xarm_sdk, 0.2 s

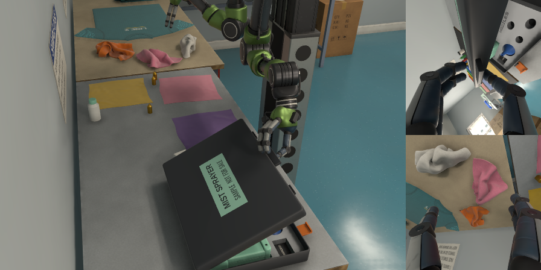R 277 -548 243, 18 -29 -94, 36 91 -21, 126, tips 0 -75 146, 12 74 147, -12 74 147. L 182 601 210, 58 65 -49, -69 8 -72, 25, tips 0 22 146, 12 -21 146, -12 -20 146. Base. Camera 564 1454 884, -18 -81 -56, -98 22 0
right.set_servo_cartesian([277.2, -548.4, 243.4, -167.5, 15.5, 161.9])
right.set_gripper_position(850)
right.move_thumb(0.0, -74.9, 145.6)
right.move_index(11.5, 73.6, 146.7)
right.move_middle(-11.5, 73.7, 146.7)
left.set_servo_cartesian([181.8, 601.2, 210.5, -124.2, 29.7, -60.4])
left.set_gripper_position(167)
left.move_thumb(0.0, 21.5, 145.6)
left.move_index(11.5, -20.7, 146.3)
left.move_middle(-11.5, -19.9, 146.2)
base.move(0.0, 0.0, 0.0)

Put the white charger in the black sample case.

right.set_servo_cartesian([277.4, -548.4, 243.3, -167.5, 15.4, 161.9])
left.set_servo_cartesian([202.1, 600.8, 240.6, -126.6, 32.8, -63.9])
left.set_gripper_position(146)
left.move_thumb(0.0, 17.9, 144.8)
left.move_index(11.5, -20.6, 146.3)
left.move_middle(-11.5, -20.3, 146.3)
